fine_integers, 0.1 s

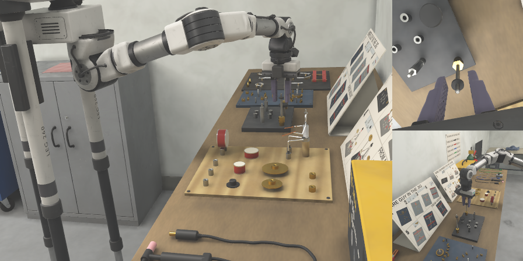R 739 262 102, -1 1 -100, 98 -21 -1, 30. Base. Camera 854 -1147 521, -26 90 -34, 97 25 -8
73908,26151,10195,-24361,-19707,21,2959,0,0,0

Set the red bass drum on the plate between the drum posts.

73909,26151,11396,-24366,-19697,27,2959,-4,-2,0
